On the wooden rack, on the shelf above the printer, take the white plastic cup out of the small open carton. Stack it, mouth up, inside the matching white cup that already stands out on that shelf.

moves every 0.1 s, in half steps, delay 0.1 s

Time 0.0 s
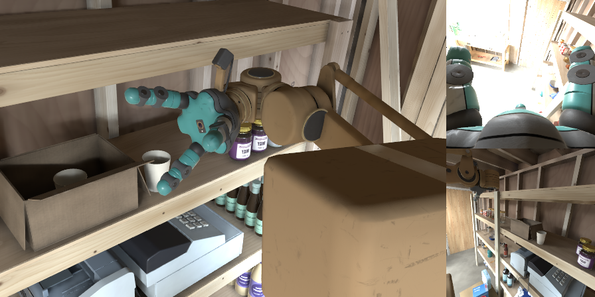C529 R484570379438507422429537560133t500420620i570540620m430540620e573583329

hold
R492506512502504501500t500504500i497498500m503498500
R479516530505510503500t500507500i494496500m506496500
R466528550509514504500t500510500i492495500m508495500
R456536565513518504500t500510499i491495499m509495499
R449540575516520504500t500511499i491495499m509495499
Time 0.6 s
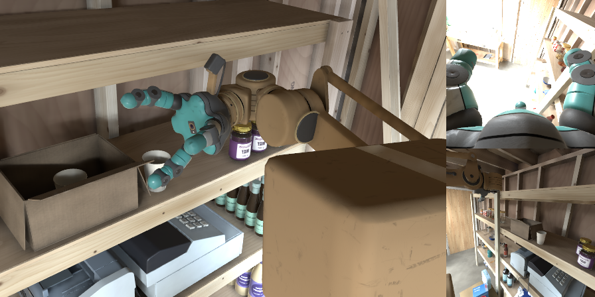C529 R478575388431510428433531568119t500430620i560535620m440535620e570582334

R446542578516522504500t500511499i491495499m509495499
R445544580516524504500t500511500i491495500m509495500
R445546580516524504500t500511500i490494500m510494500
R445546580517522502500t500511500i490494500m510494500
R445548580515522501500t500511500i490494500m510494500
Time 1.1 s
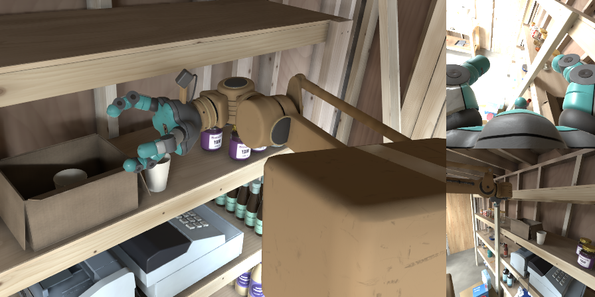C529 R465586406420516442445520581090t500445619i548528620m452528620e564581343

R444548581516522499500t500512500i490494500m510494500
R446548581516522499500t500512500i490494500m510494500
R447550579516522499500t500512500i490494500m510494500
R447550579514522498500t500511500i489494500m511494500
R445550580513520496500t500506500
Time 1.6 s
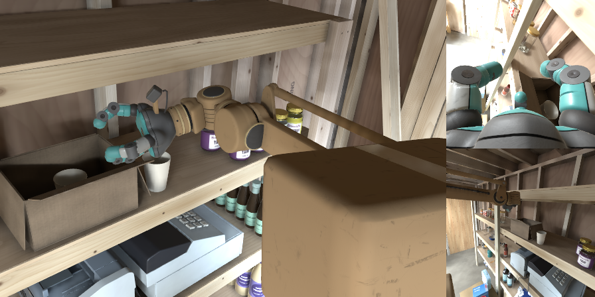C529 R450599427411522460461508592058t500463619i535520620m465520620e557581355

R445550580514522494500t500506498i491495497m509495497
R445548580514522494500t500501500i499499500m501499500
R447546579513522493500t500502500i498499500m502499500
R445546580510522489500t500504498i493496497m507496497
R443546579509522487500t500513493i483490489m517490489
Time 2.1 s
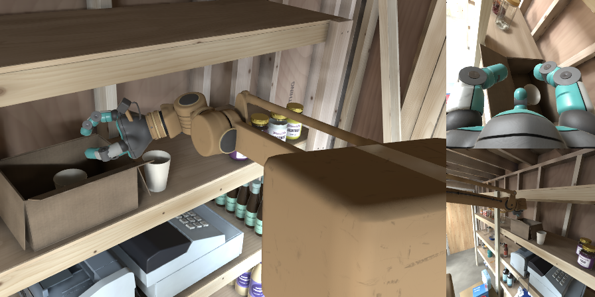C529 R436611448407530480478499598042t500469619i527516619m473516619e548585368

R442546581508524484500t500499501i501500501m499500501
R444546577506522483500t500502500i497498499m503498499
R447548574503520481500t500494504i508504505m492504505
R454550571499518479500
R463550560497516479500
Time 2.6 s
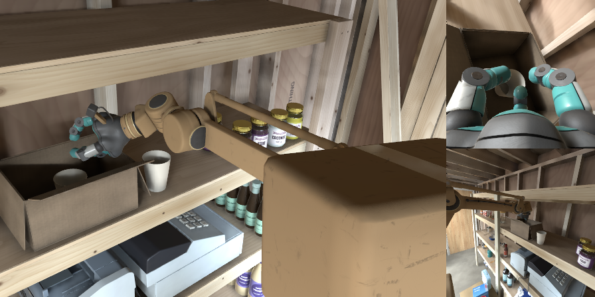C529 R421624469411545498495496600032t500472618i522513618m478513618e536592381

R472550547493510479500
R481544533492506480500
R488536525492504485500
R495524515495504488500
R500510504
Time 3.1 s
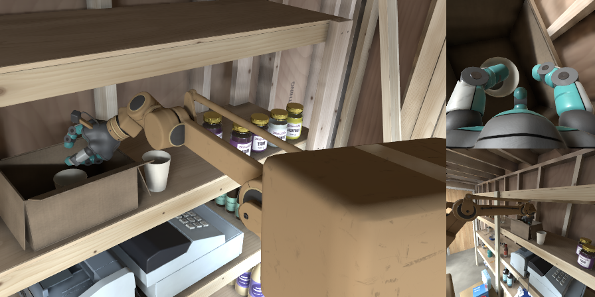C529 R415636479419559500502503600039t500470620i526515619m474515619e527602392

hold
hold
hold
hold
R499512506497500496500
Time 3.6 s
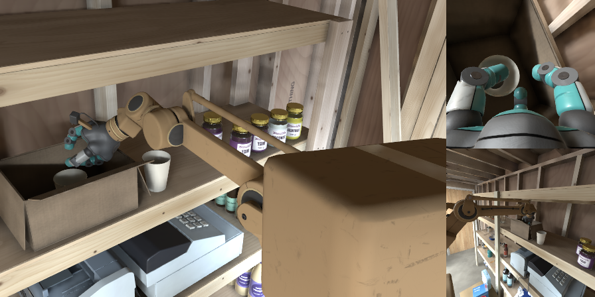C529 R415636479420560501503503600039t500470620i526515619m474515619e526603393

R497522510494500490500
R496532513491500487500
R496538513492500485500t500502500i499499500m501499500
R496540512494500486500t500505500i496498500m504498500
R499536506494500486500t500505500
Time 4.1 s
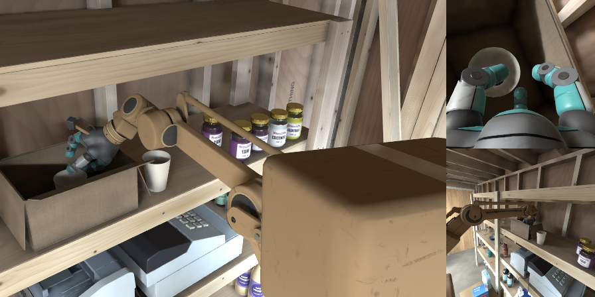C529 R414644482426568497503508600038t500471620i525515619m475515619e522608397

R499528502496500489500t500505500i496498500m504498500
R499522502497500492500t500505500i496498500m504498500
R500512500t500504500i496498500m504498500
R500504500t500502499i498499499m502499499
Rt500505498i494497497m506497497
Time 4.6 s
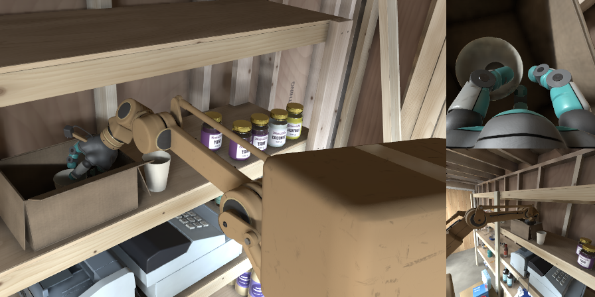C529 R414650483431573495504511599025t500478620i520512620m480512620e519613400

Rt500503500i497499500m503499500
Rt500504501i496498504m504498504
Rt500503501i497498504m503498504
Rt500505500i495497501m505497501
Rt500506500i494497498m506497498
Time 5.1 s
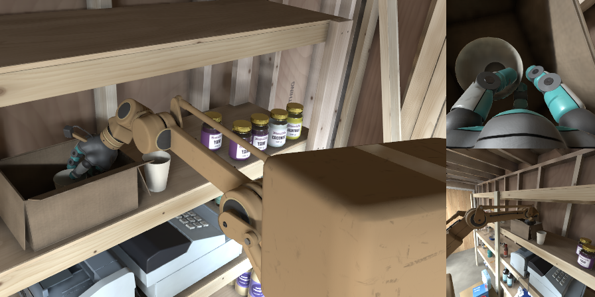C529 R414650483431573495504511599017t500483620i517510623m483510623e519613400

Rt500506500
Rt500505499
Rt500502499i501500500m499500500
Rt500504497i496498498m504498498
Rt500507495i491495495m509495495
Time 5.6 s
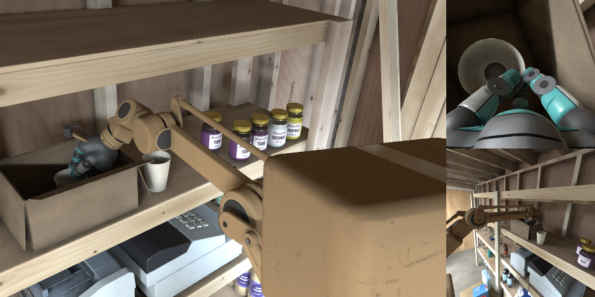C529 R414650483431573495504511599008t500488620i514508622m486508622e519613400

Rt500509494i488494492m512493492
Ri490494493
Rm510495493
Ri492496495m509495494
hold
R501496498
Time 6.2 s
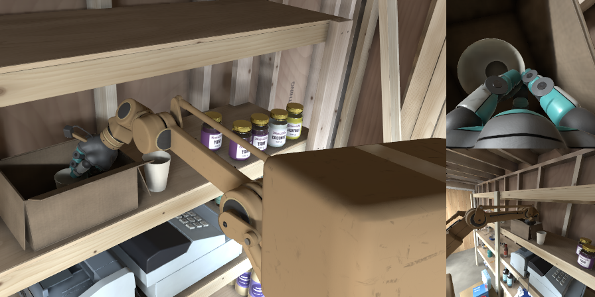C529 R414650483431573495504511599004t500489619i511506621m488507621e519613400

R501484498500504504500
R499472497498508508500
R500464496496514512500
R500462496495520511500
R502462496494526513500
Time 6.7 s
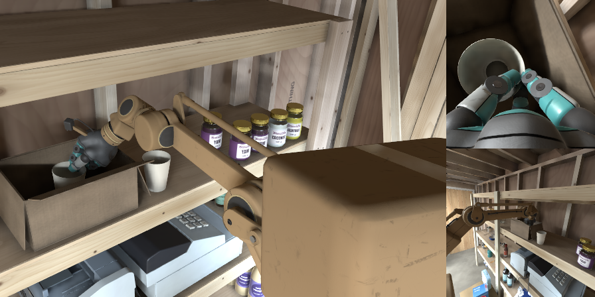C529 R414644483427568499511513599004t500488620i511506621m489507621e521610398

R503462499493530514500
R509462504492532516500
R515462510490534515500
R522464518492534516500
R527464522494532517500
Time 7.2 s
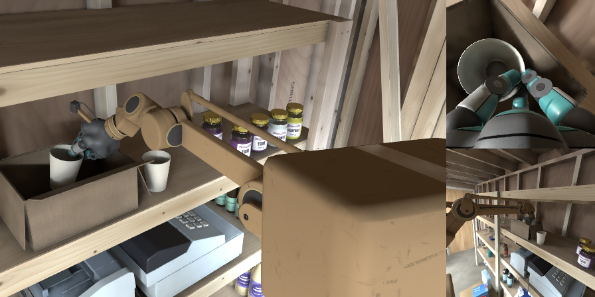C529 R416635484421559515535523591004t500488620i511506621m489507621e526602391

R535462529494532517500
R539462533493532519500
R542464537495532520500
R543464539496532518500
R545464540496534518500
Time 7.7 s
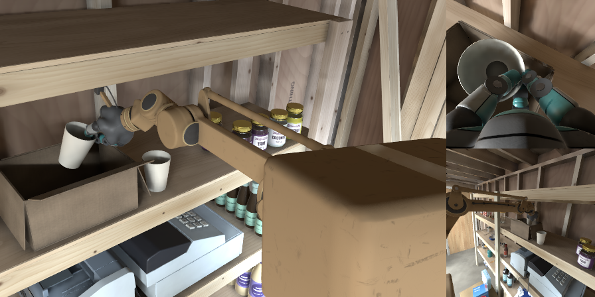C529 R425625493420548535555536576004t500488620i511506621m489507621e533596386

R547464539496534518500
R551466541496534513500i493496495m509494493
R556468546497536510500m509493493
R564474550497536505500m508494494
R573486550499536497500m508494494
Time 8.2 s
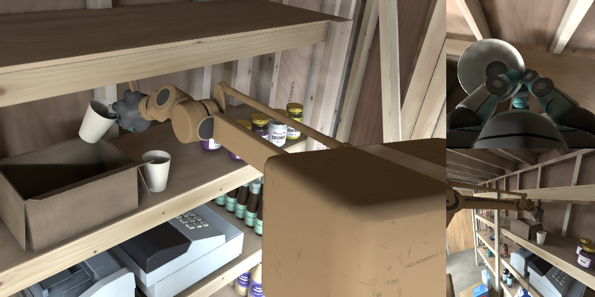C529 R438616504429540557570546555004t500489620i511506621m489507621e538592383

R577506543498532486500m508493494
R576522531499524475500m508493494
R572532516496514467500i494496496m508493494
R564532503494506463500i494496496m508493494
R555520494489498463500t499509494i493495496m508493494
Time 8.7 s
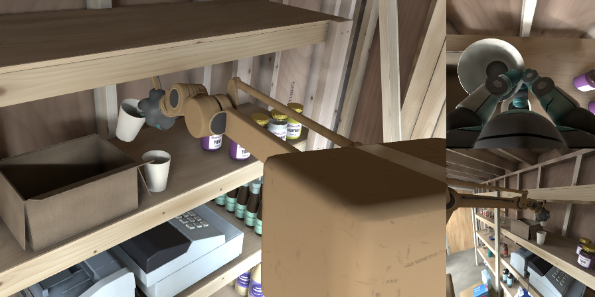C529 R457620512450552569586533538004t500489620i511506621m489507621e541591381

R551504487486494466500t499509494i493495495m508493494
R545490487486492471500t499509494i493495495m508493494
R538486487487490476500t499509494i495496496m508493494
R529492487487490480500t499509494i495496497m507493494
R521500488490492484500t499510494i496496497m507493494
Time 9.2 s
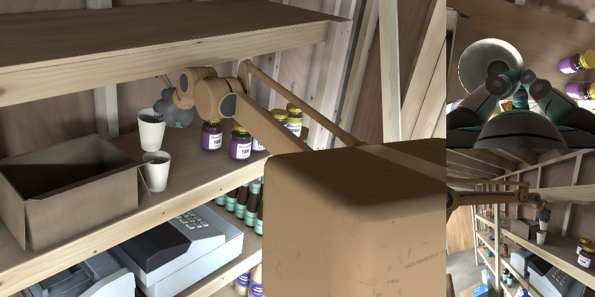C529 R469620509462570560590514541003t500488620i510506620m489506621e542591382

R513502493t499510494i496496497m507493494
R505500498t499509494i495496496m507493494
Rt499509494i495496496m507493494
Rt499509494i495495496m507493494
R500502500t499509494i495496496m507493494
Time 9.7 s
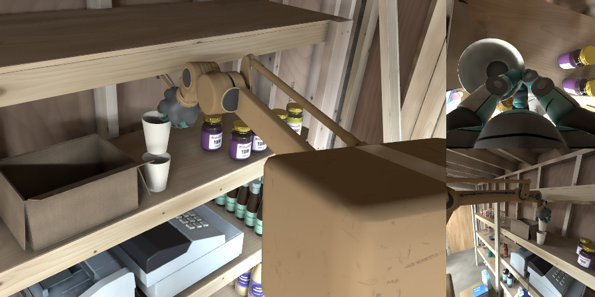C529 R471620508464574556590510543004t500489620i511506620m489506621e543591383

R498516499497502501500t499509494i495496496m507493494
R497534501496504500500i495496496m507493494
R497548501i495496496m507492494
R499556502t499509494i495496497m507492495
R500556500t499509494i495496497m507492495
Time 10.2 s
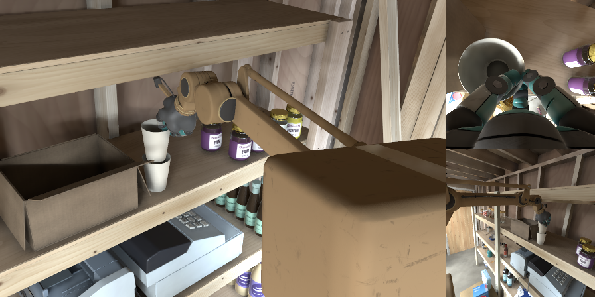C529 R471628509465575556590511541004t500489620i511506620m489506621e542591383

R503554499498500499500i495495496m507492494
R501548498t499510493i495495496m507492494
R500542500t499510493i495495496m506493495
R500534500t499510493i495495496m505493495
R501524498t499510493i496495496m505493495
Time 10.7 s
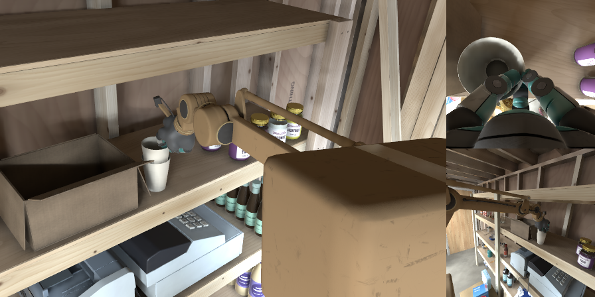C529 R471641509465576555590511541003t500488620i511506620m490506620e542591383

R501512498t499510493i496495496m505493495
Ri496495497m505493496
Ri496495497m504493496
Ri496495497m504493496
Rt500508495i497496497m504495496
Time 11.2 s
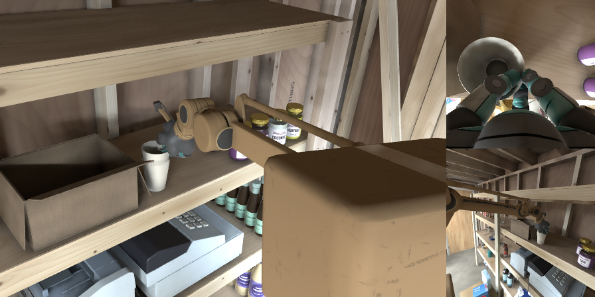C529 R471644509465576555590511541003t500488619i511506621m490506620e542592384

Rt500503499i499499500m502498499
Rt500499500i501501500m501500500
Ri502501499m500500501
Rt500499499i503502497
Ri505503499m499501500
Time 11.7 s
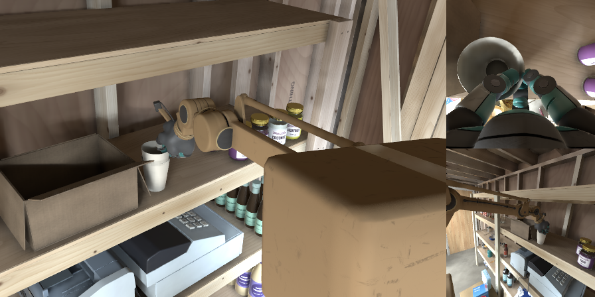C529 R471644509465576555590511541006t500486620i511506620m489506621e542592384

Rt500498499i506503498m497502501
Rt500492500i509505499m494504503
Rt500491500i507504501m491505500
Rt500495500m494503499
R503498499502500501500t500498500i504502502m496502498
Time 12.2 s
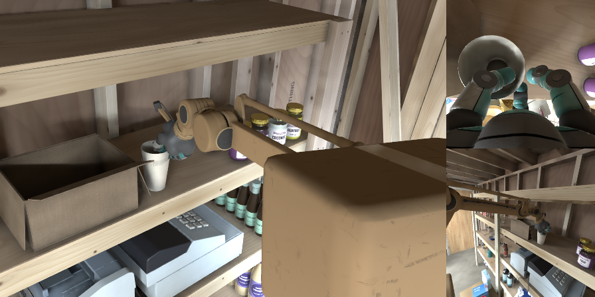C529 R471644509465576555590511541021t500479619i519511618m484509621e542592384

R505488494504500504500t500496500i505503501m494503499
R510474489510500507500t500495500i506503501m494503499
R521460479513500509500i504502500
R531448469517500511500i501501500
R540442455517500511500i499500500
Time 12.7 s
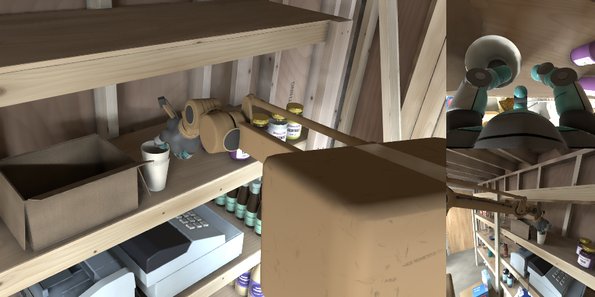C529 R475636505461568562590513542034t500474619i525514619m477513619e547587376

R546442444517500511500
R547450432517500511500
R545462424517500511500
R538476423515500510500
R534484427513500509500
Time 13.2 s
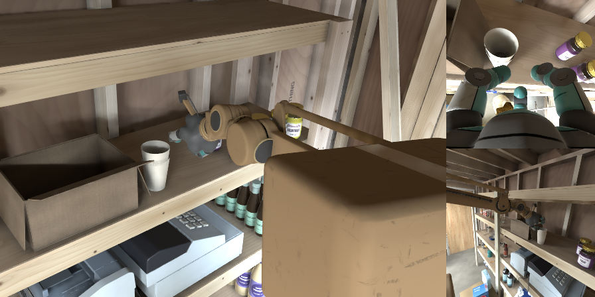C529 R485625489455556570588515544034t500473619i524514619m477513619e557582358

R529488438513500506500
R525490450511500505500
R514494471
R505498489
hold
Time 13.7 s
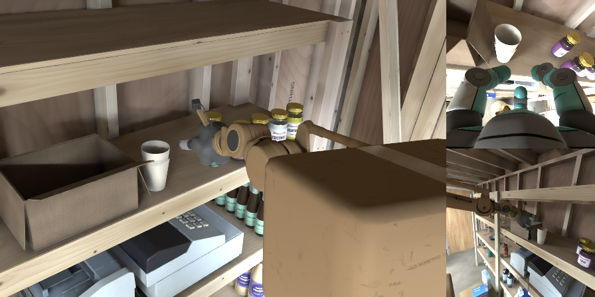C529 R491623477453547575588515546034t500473619i524514619m477514619e565581341

hold
hold
hold
hold
hold
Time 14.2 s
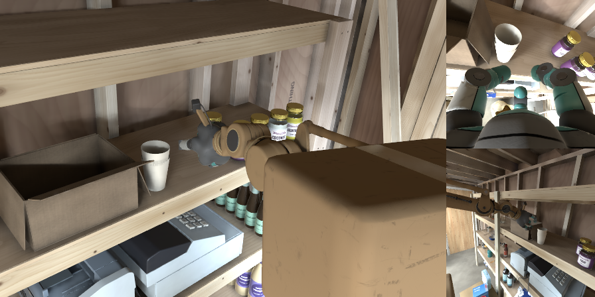C529 R491623477453547574588515546034t500473619i524514619m477514619e565581341

hold
hold
hold
hold
hold
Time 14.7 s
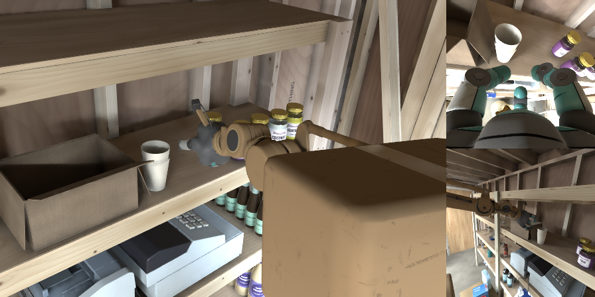C529 R491623477453547574588515546034t500473619i524514619m477514619e565581341

hold
hold
hold
hold
hold
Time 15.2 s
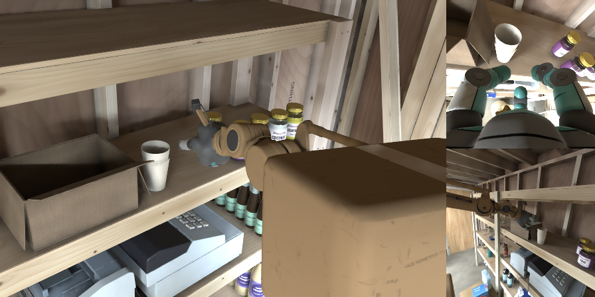C529 R491623477453547574588515546034t500473619i524514619m477514619e565581341

done
